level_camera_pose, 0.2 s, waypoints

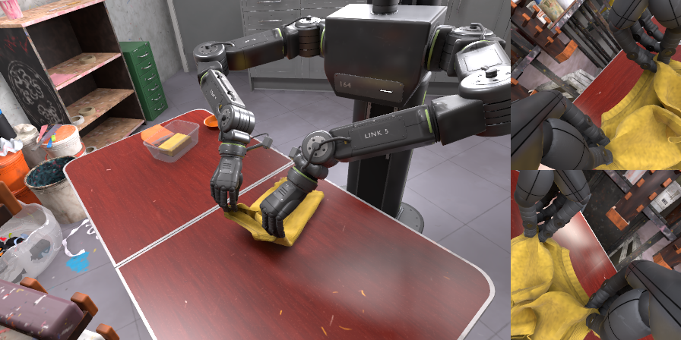R -105 530 565, -4 99 -13, -28 -13 -95, 0, tips 11 39 101, 18 47 105, 2 49 106, -11 42 103, -23 43 92. L -15 530 486, -12 99 -7, 86 14 49, 0, tips 13 -31 105, 18 -43 106, 3 -42 107, -11 -39 102, -23 -40 92. Base. Camera 619, -6 60 80, 99 10 0
R474632391496599487472487405000t500500500i500500500m500500500r500500500l500500500 L496633371488599493586514549000t500500500i500500500m500500500r500500500l500500500 B500500500

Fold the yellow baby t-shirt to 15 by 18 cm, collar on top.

R475631392495599485472485405000t507527483i499480491m502487494 L497631373487599492586515549000t505461477i497524487m501514492
